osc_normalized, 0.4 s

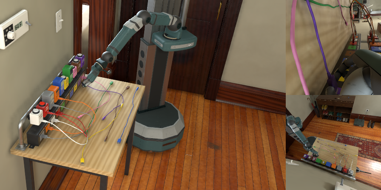R 231 -770 24, -37 -58 -72, 82 -57 3, 5, tips 18 32 107, 18 60 108, 6 45 63. Base. Camera 1969 -1476 1216, -69 47 -55, 49 86 11

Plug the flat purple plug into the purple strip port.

[-0.036, -0.054, 0.007, 0.038, -0.018, -0.037, 1.00, 0.000, 0.000, 0.000, 0.000, 0.000, 0.000, 0.000, 0.000, 0.000, 0.000, 0.000, 0.000]
